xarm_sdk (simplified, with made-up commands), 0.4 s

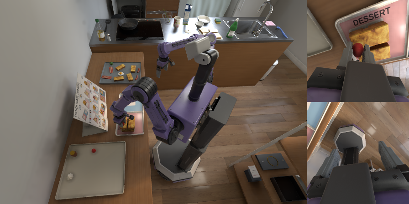R 379 -191 278, 0 0 -100, 0 -100 0, 94. L 410 270 97, 0 0 -100, 15 -99 0, 26. Base. Camera -46 565 1044, 33 -50 -80, -82 -57 2
right.set_servo_cartesian([378.8, -190.6, 278.3, -180.0, -0.1, 0.1])
right.set_gripper_position(850)
left.set_servo_cartesian([410.0, 269.6, 97.5, 179.9, 0.3, 8.7])
left.set_gripper_position(239)
base.move(0.0, 0.0, 0.0)

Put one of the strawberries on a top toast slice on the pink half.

left.set_servo_cartesian([410.0, 269.5, 77.0, 179.9, -0.3, 8.7])
left.set_gripper_position(222)
